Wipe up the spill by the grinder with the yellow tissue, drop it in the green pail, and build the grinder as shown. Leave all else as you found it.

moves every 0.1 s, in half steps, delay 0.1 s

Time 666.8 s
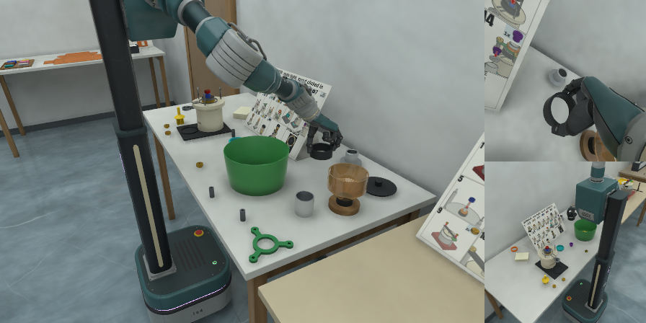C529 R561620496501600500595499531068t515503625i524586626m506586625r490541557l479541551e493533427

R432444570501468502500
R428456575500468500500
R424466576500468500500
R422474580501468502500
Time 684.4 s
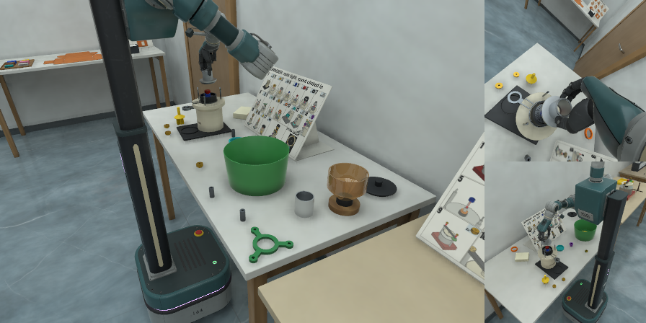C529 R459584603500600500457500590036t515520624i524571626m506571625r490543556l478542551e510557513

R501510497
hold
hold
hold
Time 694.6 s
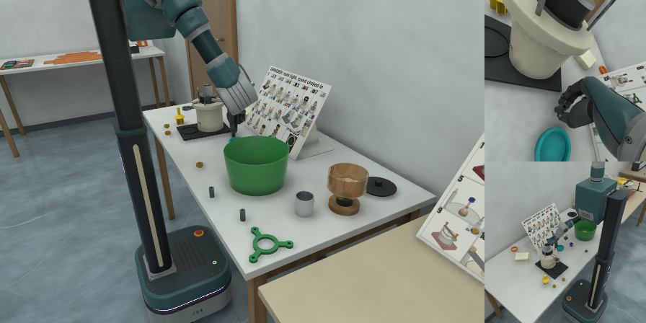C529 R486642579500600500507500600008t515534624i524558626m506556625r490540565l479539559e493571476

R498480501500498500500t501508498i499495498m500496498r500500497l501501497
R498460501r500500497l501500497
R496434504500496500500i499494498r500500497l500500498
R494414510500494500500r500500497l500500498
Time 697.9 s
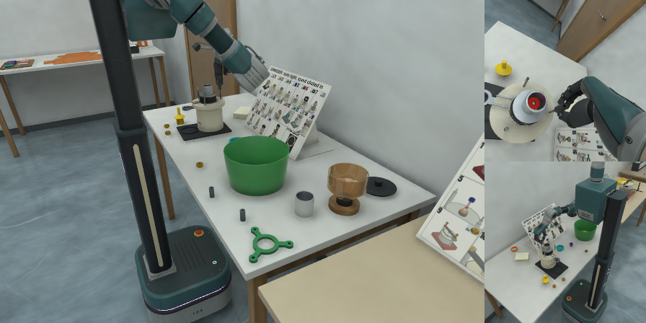C529 R472596607500600501490499599007t515534624i524558625m506556625r490543556l478542551e504564506

R496524500
R498524501
R497526499
R497526499t501509498m500497499
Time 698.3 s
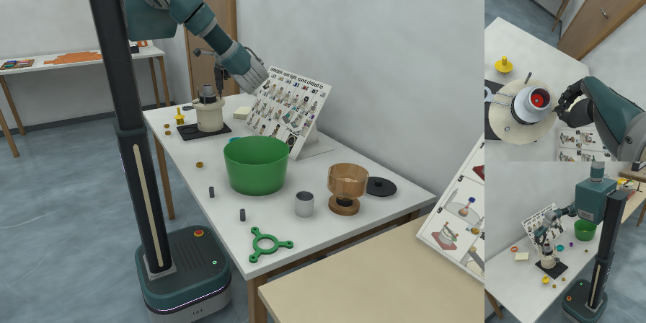C529 R472602607500600501490499599007t515534624i524558625m506556625r490543556l478542551e503566505

R497524499t501507498i499495499m500498499
R498520501
R498516501
hold
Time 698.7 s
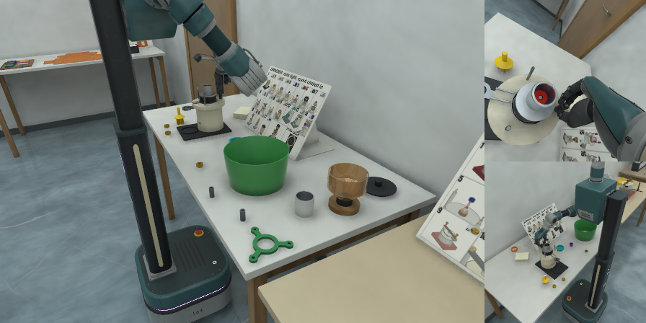C529 R472607607500600501490499599008t516534624i524558626m506556625r490543556l478542551e501567504

R497504499
R497504499500500500500t501509498m499497499
Rt501510497i499495498m499496499
Rt501508498i499496498m500497499
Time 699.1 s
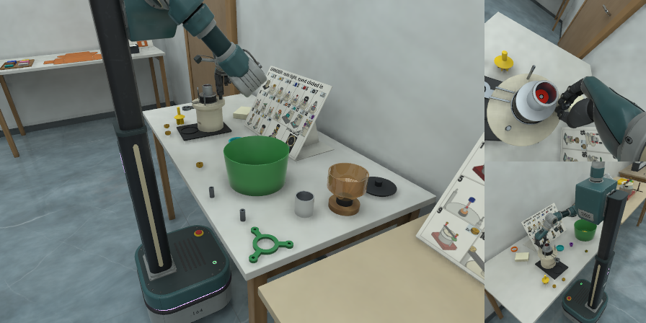C529 R472607607500600501489499599007t515534624i524557626m506556625r490543556l478542551e501567504

R498502501t500503500i500499500m501499500
Rt500499500i500501500m501501500
Rt500499500i500502501m500502500
Rt500498500i500502500m500503500
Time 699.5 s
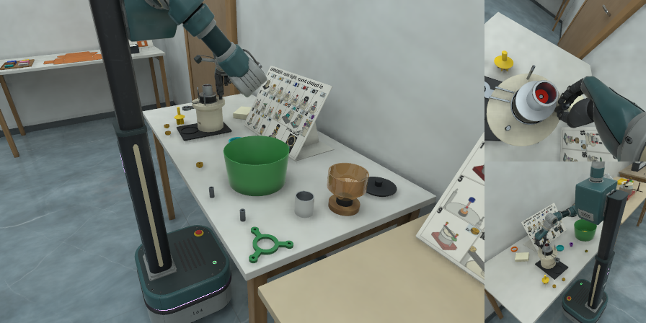C529 R472607607499600501489499599010t515532624i524559626m507556625r490543556l478542551e501567504

Rt500498500i500503500m500503500
Rt500494500i500507500m500508500r500499501l500499501
Ri500507500m500508500r500500503l501498503
Rt500497500r500499504l501498505
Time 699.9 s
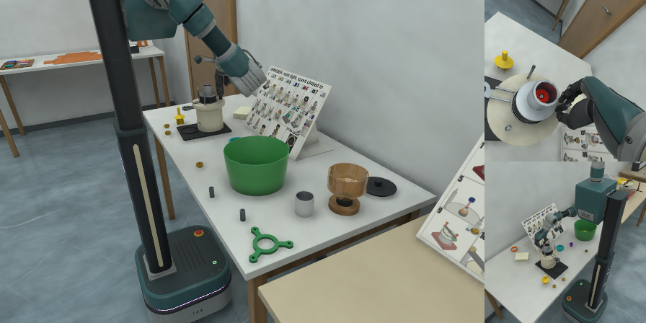C529 R472608607499600501490499599019t515528624i524564626m506562625r490542557l478541552e501567504

Rr500497504
Ri499501500r500497504
R498498501r500498504l500500502
R498494501r500500502
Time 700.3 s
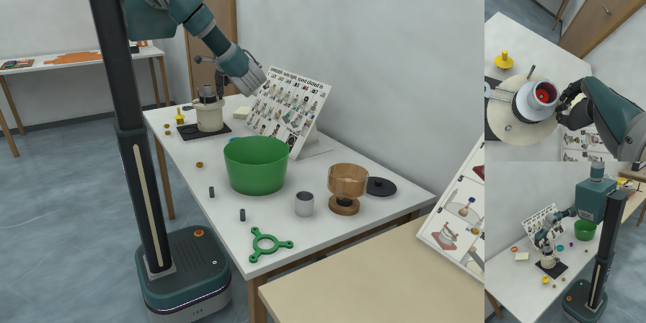C529 R472607607499600501490499599025t515527624i524567626m507566625r490539563l479539556e501567504

R496476502r500500502l500500502
R499456498500502500500t500498500i500502499m500503500r500500502l500500502
R519442488500510500500t500497500i500503499m500504500
R542442472500520500500t500497500i500503500r500501501
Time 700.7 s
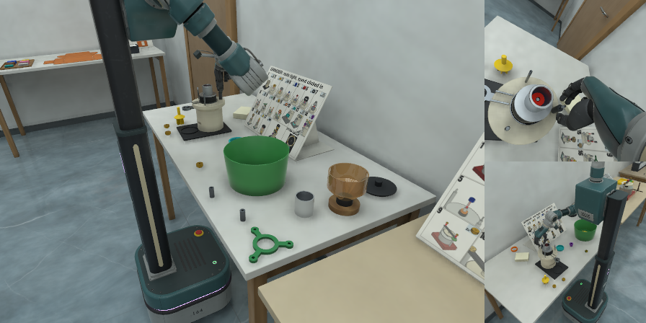C529 R474599606499600501492499600028t515525625i523569625m507569625r490539565l478539559e503565504

R569464456499528498500r500501501
R586490443499532498500
R593506440498532501500
R593512440498532501500
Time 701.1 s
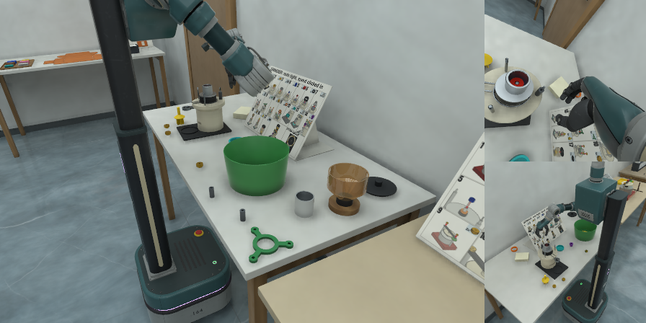C529 R491595595499600501514499599032t515524624i523571626m507570625r490540566l478539559e507563491

R593514440497534499500
R593512440499534498500e506482432
R588510444499532498500e507480438
R581510448500530500500
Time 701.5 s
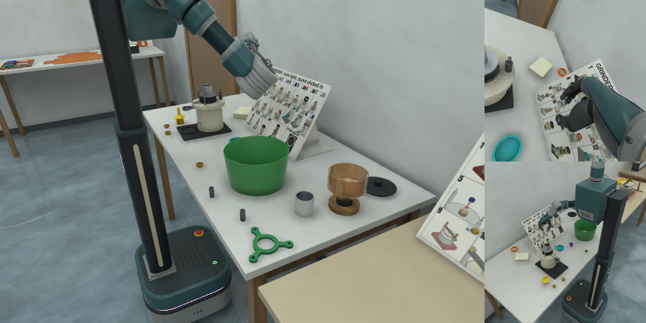C529 R511598582500600501538499593032t515524624i523571626m507570625r490540566l478539559e508560476

R564510458500524500500
R545506470499516498500
R521502485499508498500
hold
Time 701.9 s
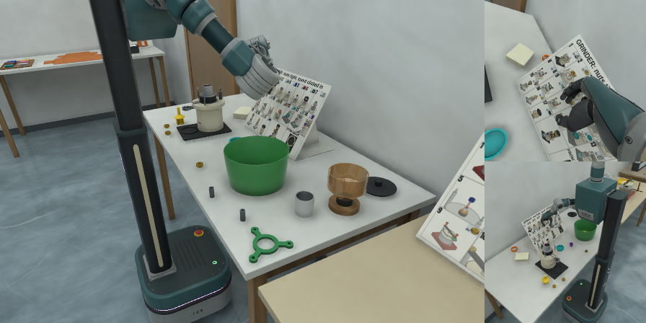C529 R522599575500600501549499587032t515524624i523571626m507570625r490540566l478539559e507558470

hold
hold
B497500500
B487501500
B473501500
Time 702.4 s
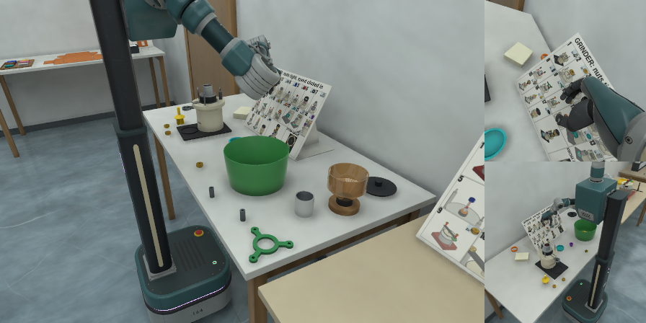C529 R521600575500600501549500587032t515524624i523571626m507570625r490540566l478539559e506558469

B459501500
R490496498 B449501500
B442501500
B438502500
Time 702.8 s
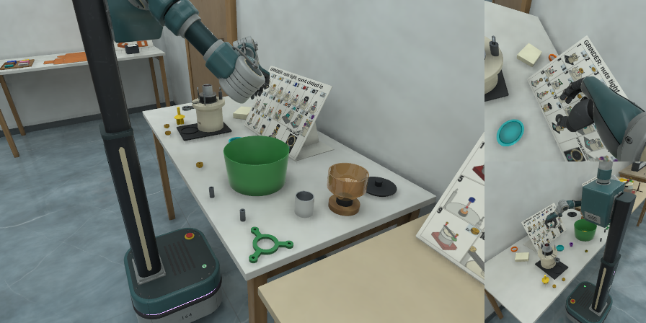C529 R504599567500600501549499587032t515524624i523571626m507570625r490540566l478539559e487559461

B438502500
B442502500
B450501500
B460501500
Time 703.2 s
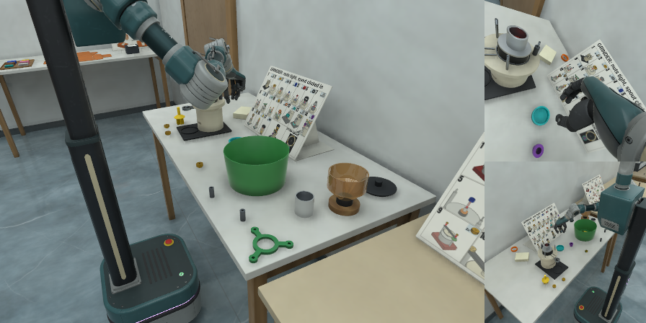C529 R481599557500600501549499587032t515524624i523571626m507570625r490540566l478539559e465559452

B473500500
B487500500
hold
hold
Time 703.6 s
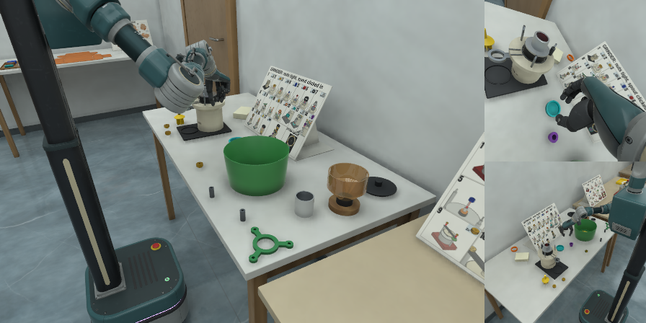C529 R471599553500600501549499587032t515524624i523571626m507570625r490540566l478539559e458558449

hold
hold
hold
hold
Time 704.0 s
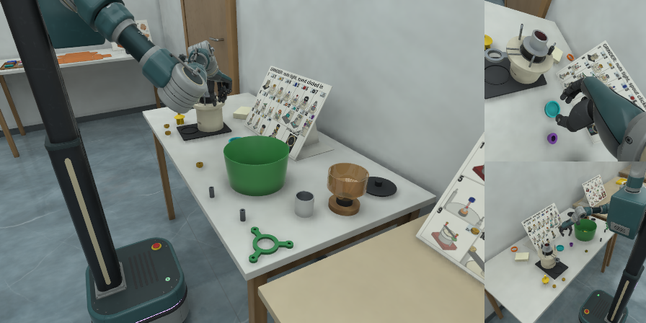C529 R473599554500600501549499587032t515524624i523571626m507570625r490540566l478539559e458559449

hold
hold
R497502481500512500500
R495506455500524500500
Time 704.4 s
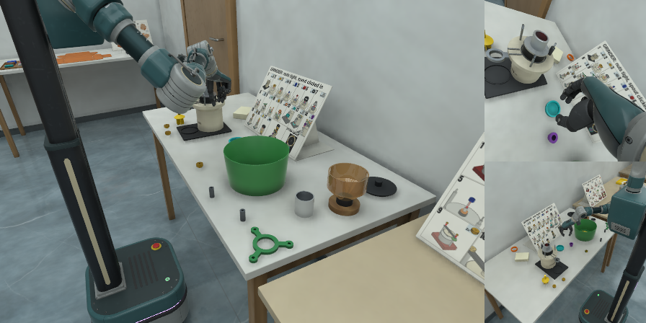C529 R473599553500600501550499587032t515524624i523571626m507570625r490540566l478539559e457559448

R494512427499538498500
R495516411499550498500
R494520400499556498500
R495520393498560501500
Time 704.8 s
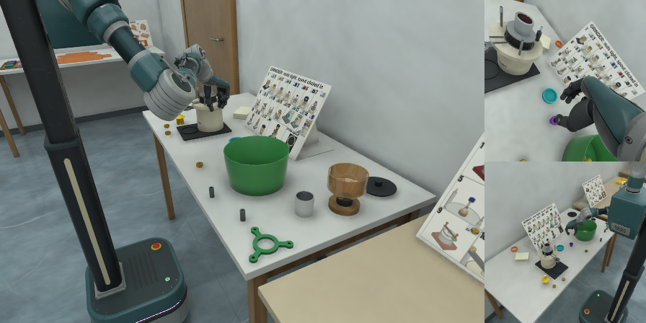C529 R472602537500600501574499568032t515524624i523571626m507570625r490540566l478539559e448560434

R494520391497562499500
R497520392497562499500
R495520393499560498500e457480441
R496520390499560498500e462474443
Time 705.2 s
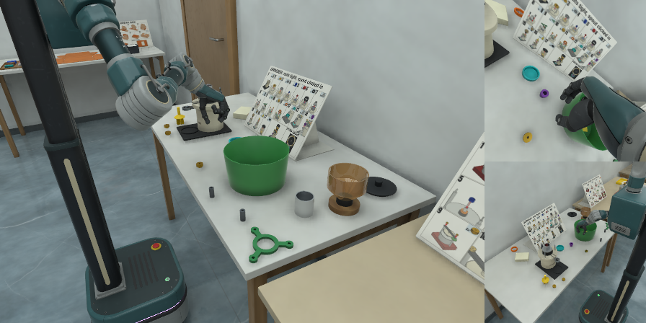C529 R472607514500600501596500529032t515524624i523571626m507570625r490540566l478539559e437558421

R496520390497562499500
R496522390497562499500
R495526393497560499500
R495532393497560499500
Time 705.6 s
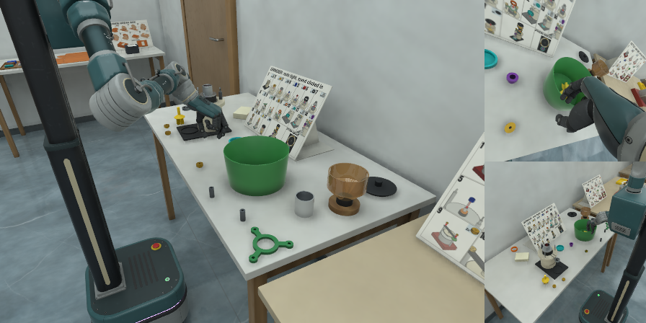C529 R471611490500600501599500486032t515524624i523571626m507570625r490540566l478539559e429553411

R495540397497562499500e472480472
R496550403497558499500
R498564425498538501500
R497574445
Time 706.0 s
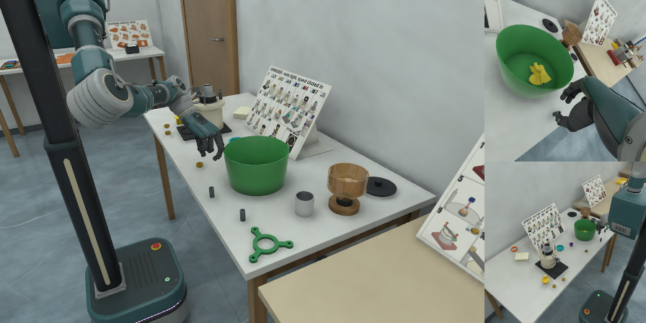C529 R471619471501600501587500450032t515524624i523571626m507570625r490540566l478539559e425550407

R496566471
R497550490499500498500
R498528501
hold
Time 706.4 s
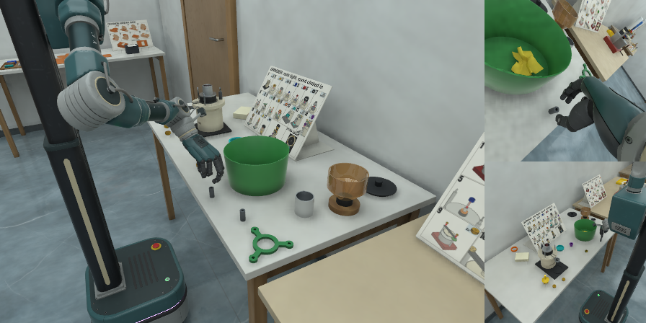C529 R471634463500600500583500444032t515524624i523571626m507570625r490540566l478539559e420553407

hold
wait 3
R501498502
hold
hold
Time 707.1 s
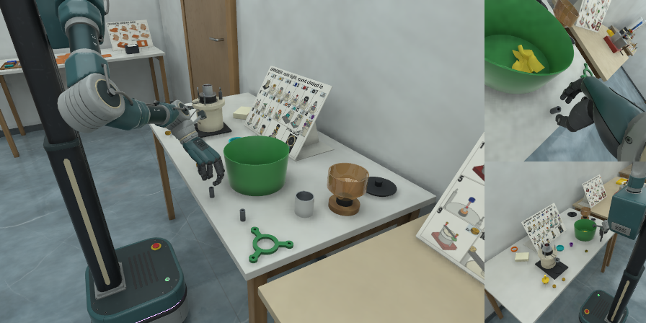C529 R471634464500600500583500444032t515524624i523571626m507570625r490540566l478539559e420553407

hold
R501514497
R502528495t500503500i500497500m500498500
R501532497t500504500i500498500m500499500
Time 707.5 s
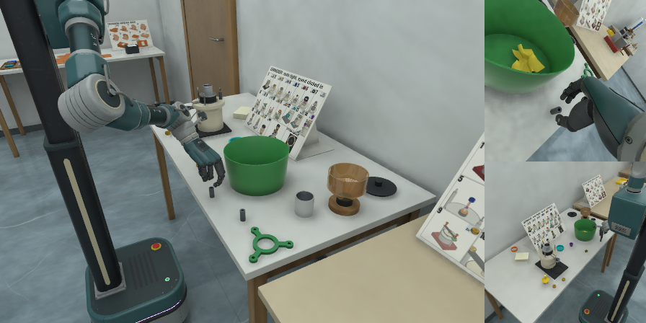C529 R471637463500600500583500444031t515524624i523570626m507570625r490540566l478539559e420554408

R498528501500500500500t501508498i500496499m500497499r500500498l501500499
R498522501t500504500i500495500m500496500r499500500l501500501e503506505
R498516501t500503500r500500501
Ri500496500m500496501r500500501l500500501
